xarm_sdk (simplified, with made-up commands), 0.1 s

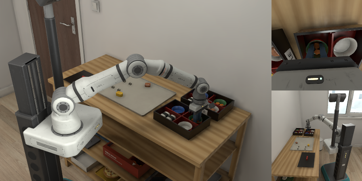R 659 376 27, 0 -1 -100, -39 -92 1, 18. Base. Camera 911 -1049 1073, -34 78 -52, 92 40 0
arm.set_servo_cartesian([659.4, 376.4, 26.7, 179.6, -0.1, -23.0])
arm.set_gripper_position(142)
base.move(0.0, 0.0, 0.0)

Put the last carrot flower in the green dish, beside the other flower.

arm.set_servo_cartesian([659.9, 376.5, 27.2, 179.7, -0.1, -23.0])
arm.set_gripper_position(257)
